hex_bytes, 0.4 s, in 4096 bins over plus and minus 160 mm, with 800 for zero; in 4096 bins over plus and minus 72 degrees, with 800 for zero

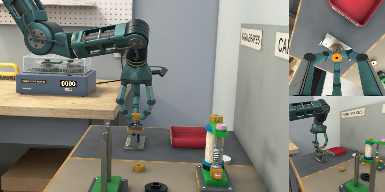R -18 273 1075, 0 100 0, -1 0 -100, 26, tips 0 -22 152, 18 11 153, -18 10 152. Camera 365, 1 20 98, 100 -3 0

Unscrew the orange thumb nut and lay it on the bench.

8028007FE7F98059D6C768007CF8058278188087D4817807
